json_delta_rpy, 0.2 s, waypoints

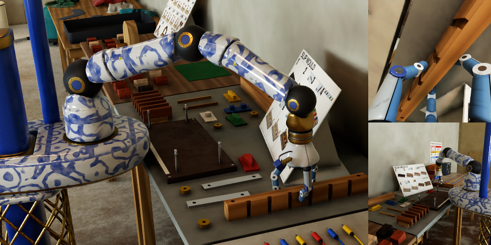R 576 -342 894, 0 0 -100, -13 99 0, 57, tips 0 -12 147, 39 29 147, -39 29 147. Base. Camera 134 -1618 1638, 12 92 -37, 99 -15 -7

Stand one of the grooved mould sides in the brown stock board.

{"arm": {"position": {"x": -3.8, "y": 0.9, "z": 19.7}, "rotation": {"roll": 0.3, "pitch": 0.4, "yaw": 0.0}, "grip": 0.30, "thumb": {"thumb_x": 0.0, "thumb_y": 13.4, "thumb_z": -6.4}, "index": {"index_x": -1.0, "index_y": -7.3, "index_z": -0.1}, "middle": {"middle_x": 1.0, "middle_y": -7.3, "middle_z": -0.1}}, "base": {"forward": 0.3, "left": -0.5, "turn_left": 0.0}}
